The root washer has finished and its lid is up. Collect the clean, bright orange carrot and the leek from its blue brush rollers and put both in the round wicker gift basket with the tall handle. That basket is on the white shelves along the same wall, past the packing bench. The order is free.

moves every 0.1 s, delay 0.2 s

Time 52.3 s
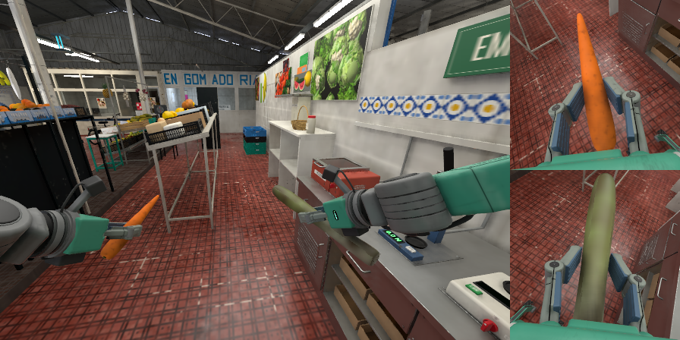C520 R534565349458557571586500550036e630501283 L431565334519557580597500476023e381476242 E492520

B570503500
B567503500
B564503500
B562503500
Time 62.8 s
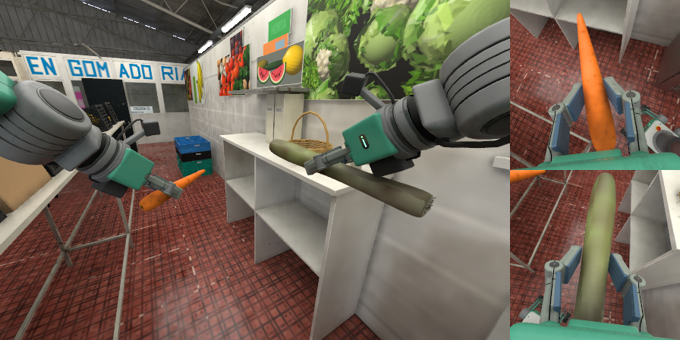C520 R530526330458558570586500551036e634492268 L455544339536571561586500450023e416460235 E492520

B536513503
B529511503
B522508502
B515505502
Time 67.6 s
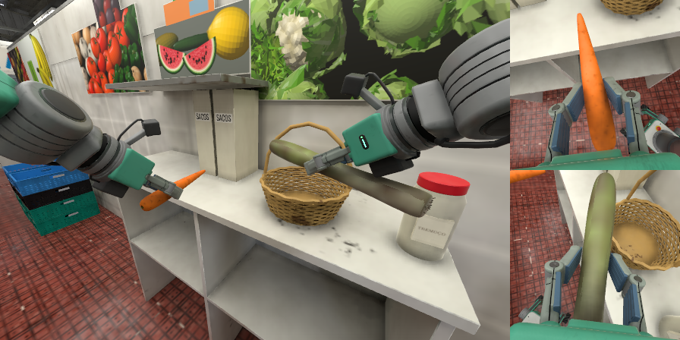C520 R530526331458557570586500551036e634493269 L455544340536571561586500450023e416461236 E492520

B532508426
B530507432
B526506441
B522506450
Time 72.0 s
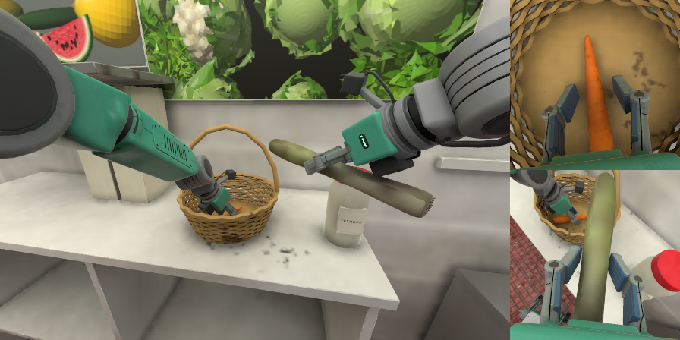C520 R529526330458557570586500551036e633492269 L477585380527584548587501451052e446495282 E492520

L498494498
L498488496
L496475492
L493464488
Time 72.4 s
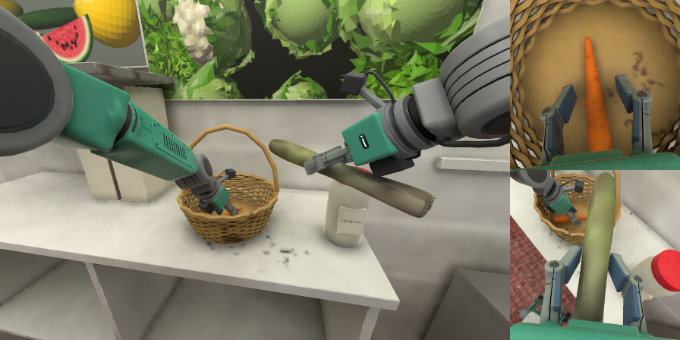C520 R529526330458557570586500551036e633492269 L477583380527584548587501451052e446495282 E492520

L490454483
L488449479
L486448476
L484449474500500499500
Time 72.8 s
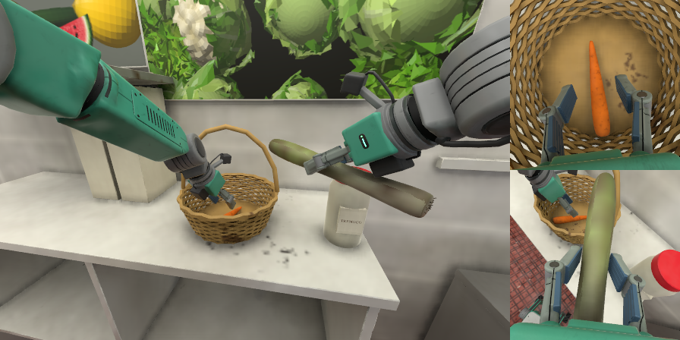C520 R529526330458557570586500551036e633492269 L474566374526584548587501451052e445483272 E492520

R496500500 L481458468501500498500
R492502502499500499500 L477467461503500498503
R484506506497500498500 L472478456505500497500e466473462
R477510510495500497500 L469485453506500496518
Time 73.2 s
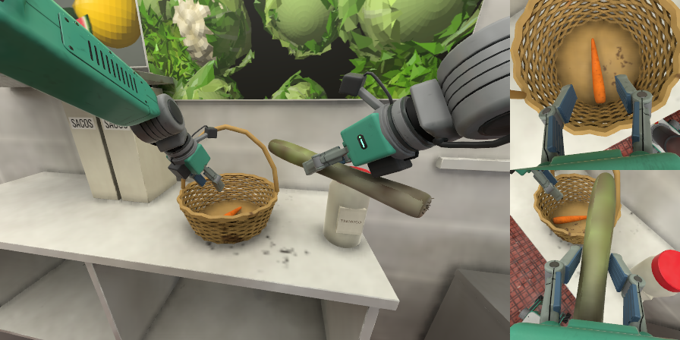C520 R528527331458558570586500551036e631491270 L467549362528582550587500451052e439470257 E492520

R469515515493500496500 L463495454507499496500
R465517518492500495500 L460503456507498496525
R463519520492500494500 L458509459508497495500
R463519520492500495500 L457511461508497495526
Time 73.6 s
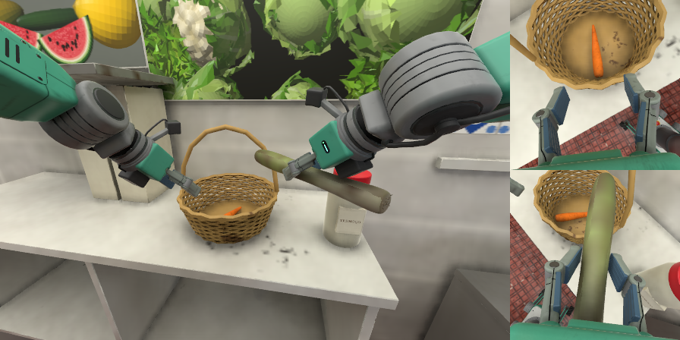C520 R517533337462567564586501551036e618486279 L454546344531575559588501452083e419462241 E492520

R467517518493500496500 L457512462508497496500
R473514514494500496500 L459512464508497496513
R483509509496500497500 L471509472506498497500
R490504504 L483505482504499498500e466515488
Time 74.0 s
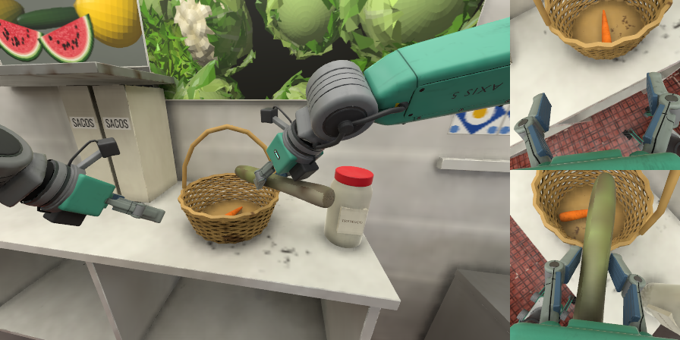C520 R506540344466575557586500551036e606484287 L439551330533566567590500456113e399464231 E492520

R496501502499500500500 L491502489502499499500e473514494
R500501501 L497501493e480511497
Le492505501
hold
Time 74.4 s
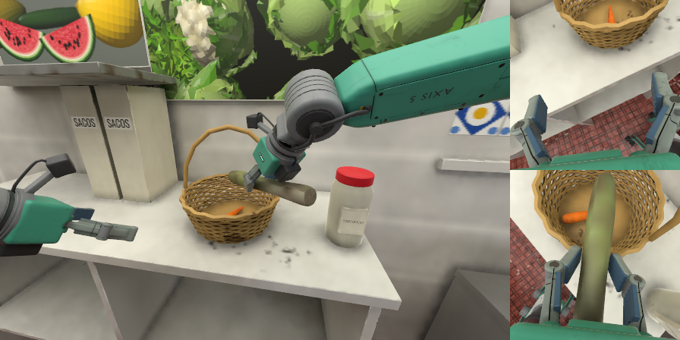C520 R501543347468578554586500551036e599485292 L432554324534561572590499457116e382471224 E492520

hold
L501498499
hold
R502498499
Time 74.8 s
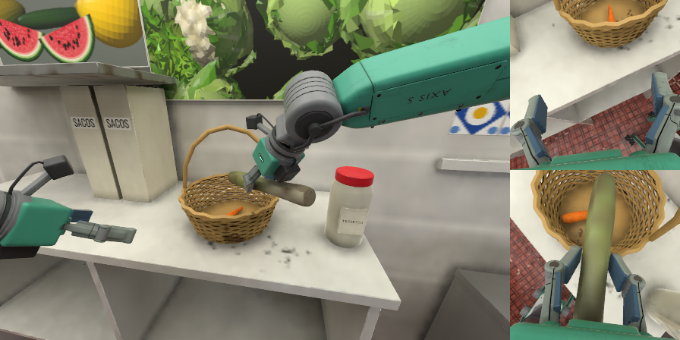C520 R501543347468578554586500551036e598485292 L432554324534561571590500457116e380472224 E492520

hold
hold
R502498498
hold
hold
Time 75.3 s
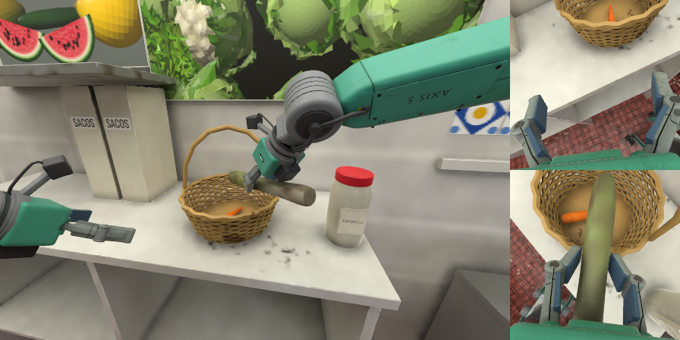C520 R502543347468578554586500551036e598485292 L431554324534561571590500457116e380472223 E492520

R498501504499500499500
R494505511497500498500
R488512521495500497500
R484517529494501496500
R481521534493501496500
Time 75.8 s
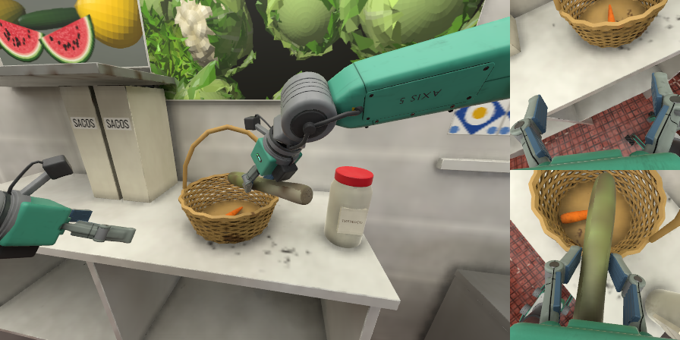C520 R500545351470580552586500551036e594487296 L431554324534561571590500457116e379472224 E492520

R481522534493500496500
R483524530495500497500
R486525525497500498500
R489526520
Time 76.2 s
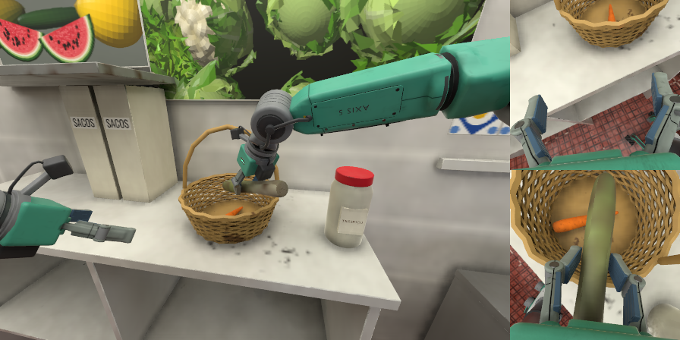C520 R492554364475587543586500551036e580496305 L432554324534561571590500457116e380472223 E492520

R492525516
R495522511
R497517507
R499511504
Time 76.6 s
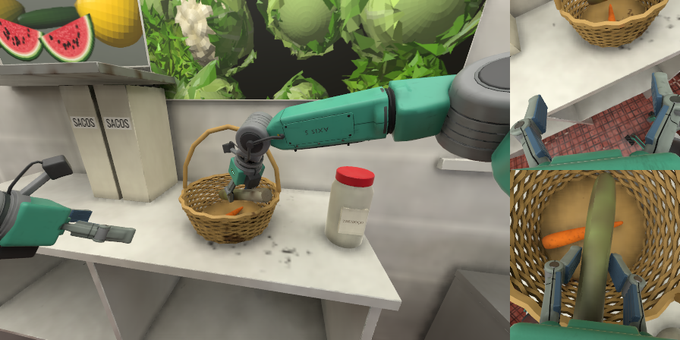C520 R487566373476588541586500550036e573503310 L432554323534561571590500457116e380472223 E492520

R500507502
hold
hold
hold
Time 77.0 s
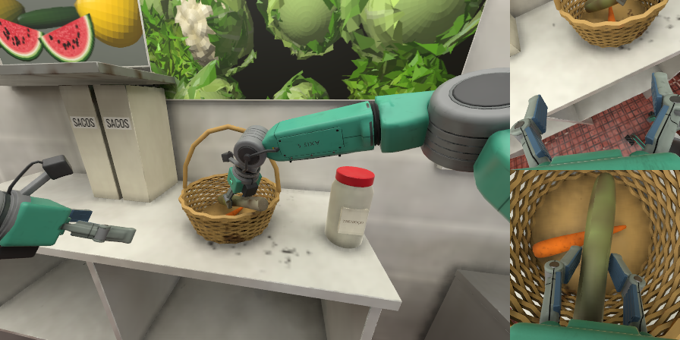C520 R486571375476588542586500550036e572505311 L432554323534561571590500457116e380472223 E492520

hold
hold
R502498498
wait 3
R502498499500500501528
R502497499
R503494498
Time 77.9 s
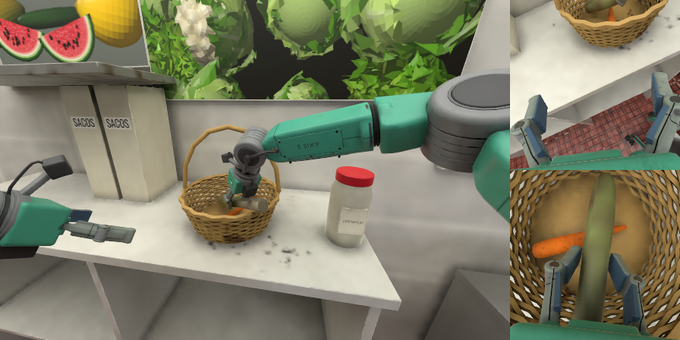C520 R486571375476588542586500550036e572505311 L432554323534561571590500457116e380472223 E492520

R504488495501500500500
R506479491
R509472486
R513468479
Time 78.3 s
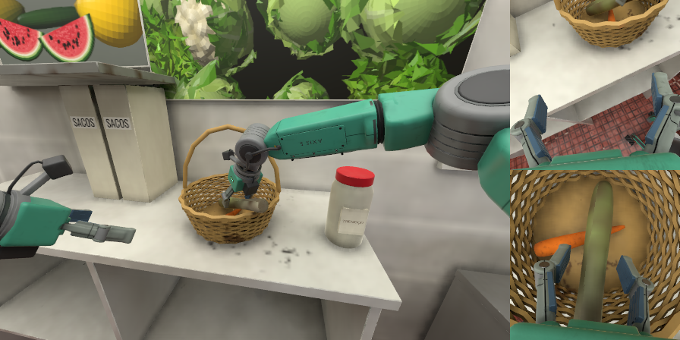C520 R487567373475587542586500550064e574503310 L432554323534561571590500457116e380472223 E492520

R517466472500500500503
R520465467501500501500
R521466465502500501512
R520467466505500503500
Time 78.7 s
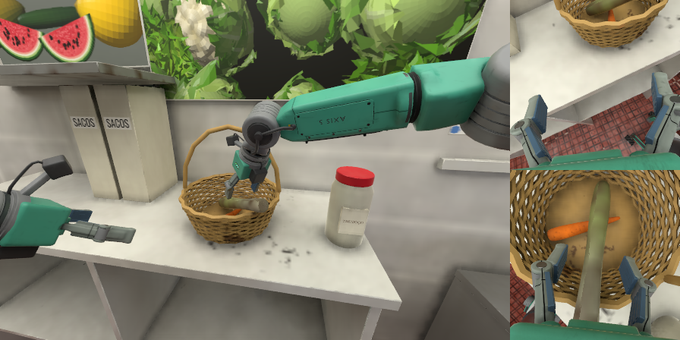C520 R493554364475587543586500550067e583494303 L432554323534561571590500457116e380472223 E492520

R519467468509500506518
R519467469512500508500
R519467469514500508519
R518468470514500508500
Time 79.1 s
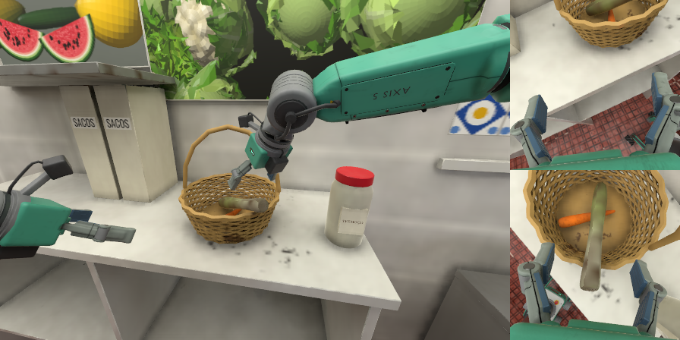C520 R500541351469579553586500550096e597485293 L432554323534561571590500457116e380472223 E492520

R516471473513500508508
R512478480510500506500
R509486487507500504500
R504493494
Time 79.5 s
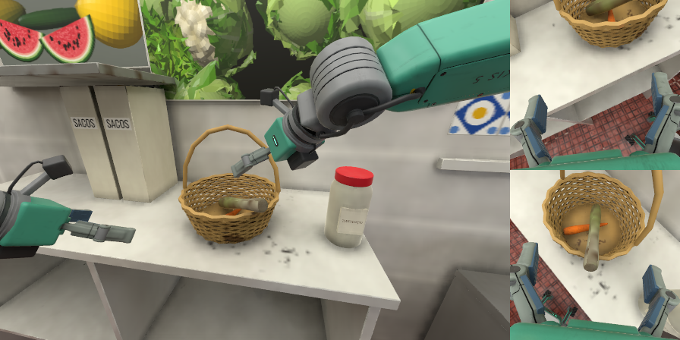C520 R506529341461564567586500550116e608481282 L431554324534561571590500457116e379472224 E492520

hold
hold
R501498499
hold
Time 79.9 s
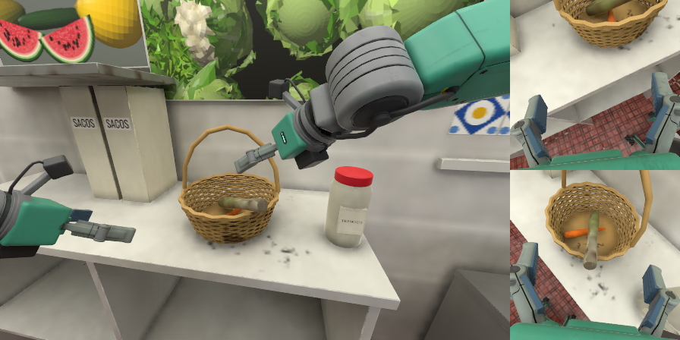C520 R507528339460561568586500550116e609480280 L431554324534561571590500457116e379472224 E492520

hold
hold
hold
hold
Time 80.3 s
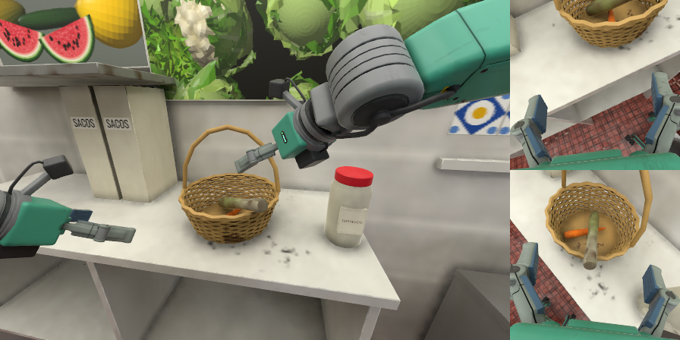C520 R507528339460561568586500550116e610480280 L431554324534561571590500457116e379472224 E492520

hold
hold
hold
hold
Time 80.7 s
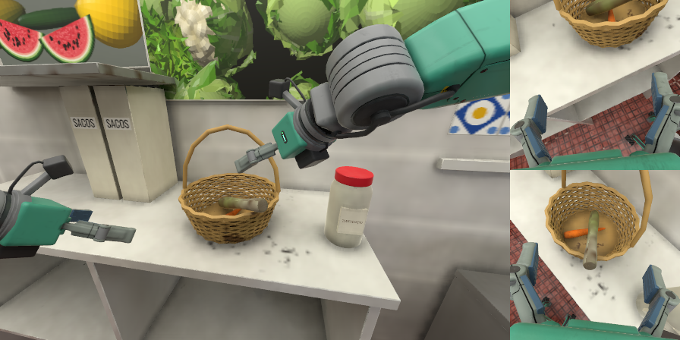C520 R507528339460561568586500550116e610480280 L431554324534561571590500457116e380472224 E492520

hold
hold
hold
hold
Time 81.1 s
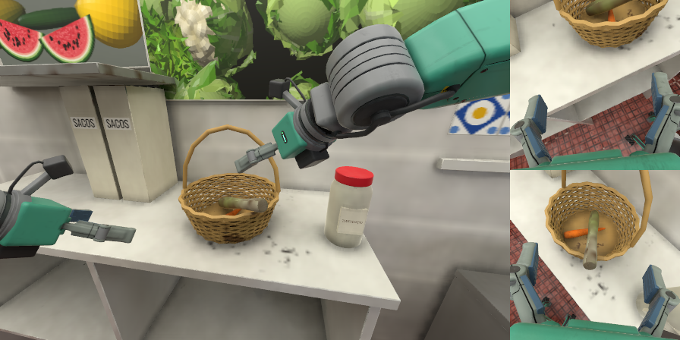C520 R507528339460561568586500550116e610480280 L431554324534561571590500457116e379472224 E492520

done
